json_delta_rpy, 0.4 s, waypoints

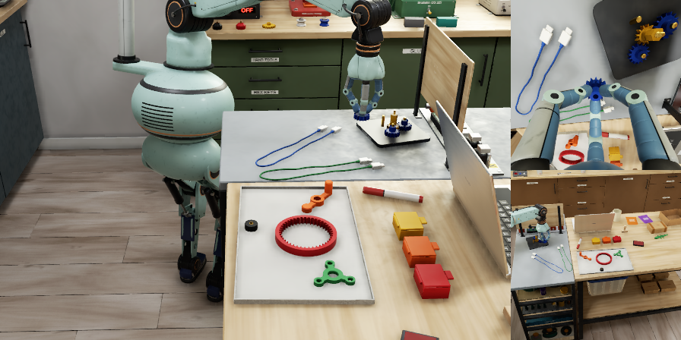R -272 -649 984, -1 0 -100, -21 -98 0, 13, tips 0 -15 146, 13 7 145, -12 6 146. Base. Camera -1738 -1016 1621, 80 37 -48, 42 -91 0

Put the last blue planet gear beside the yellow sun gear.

{"arm": {"position": {"x": -1.8, "y": 1.3, "z": 0.5}, "rotation": {"roll": -0.1, "pitch": -0.1, "yaw": 0.0}, "grip": 0.00, "thumb": {"thumb_x": 0.0, "thumb_y": 6.5, "thumb_z": -3.1}, "index": {"index_x": -7.6, "index_y": -4.9, "index_z": -3.9}, "middle": {"middle_x": 6.8, "middle_y": -4.6, "middle_z": -3.7}}, "base": {"forward": 31.0, "left": -16.3, "turn_left": 0.0}}
